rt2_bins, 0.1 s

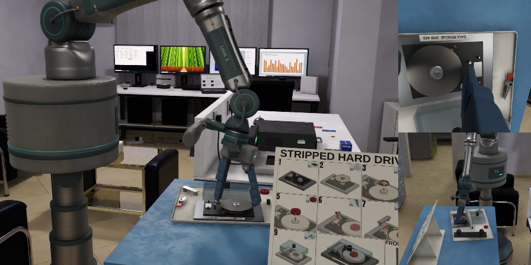R 378 -434 50, -26 -3 -96, -74 65 18, 86. Base. Camera -5 -1391 450, 31 92 -22, 95 -32 1

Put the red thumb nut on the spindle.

0 128 128 129 128 128 128 12 128 128 128
